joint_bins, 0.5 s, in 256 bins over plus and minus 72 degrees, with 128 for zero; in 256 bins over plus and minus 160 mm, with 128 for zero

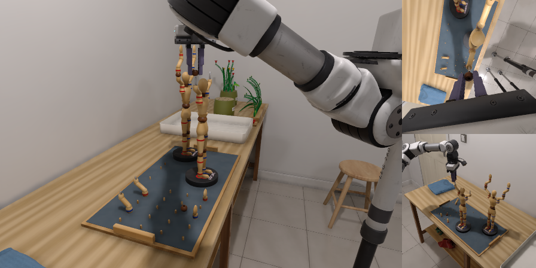R joints -36 118 72 99 59 100 -12, 653 -170 416, 0 -2 -100, -87 -50 1, 19. Torso joints 672. Base. Camera 395 523 486, 30 -89 -34, -94 -33 1

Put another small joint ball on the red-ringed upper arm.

130 128 129 127 128 128 128 0 128 128 128 128
